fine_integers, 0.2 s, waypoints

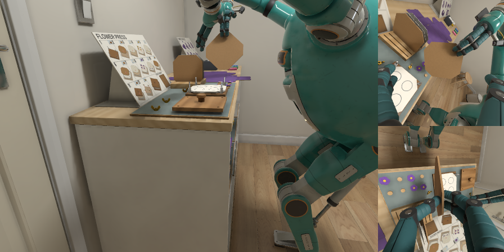R 395 -197 1047, 0 51 -86, 1 86 51, 0, tips 0 -8 145, 12 10 147, -12 8 147. L 413 -55 1053, 0 -87 -50, -70 -35 62, 126, tips 0 91 135, 12 -89 137, -12 -90 136. Base. Camera 294 923 1016, 23 -91 -34, -97 -23 -4
39471,-19701,104742,-127,-30289,-8237,1,0,-816,14542,1151,968,14650,-1151,822,14699,41260,-5492,105339,19683,-8037,4638,12610,0,9075,13510,1151,-8929,13669,-1152,-8962,13621,0,0,0

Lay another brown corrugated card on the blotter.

39788,-19444,104809,-62,-30354,-8114,19,0,-284,14297,1151,715,14472,-1151,443,14572,41255,-5495,105334,19680,-8036,4638,12610,0,9093,13496,1152,-8879,13724,-1151,-9052,13632,-15,-16,1
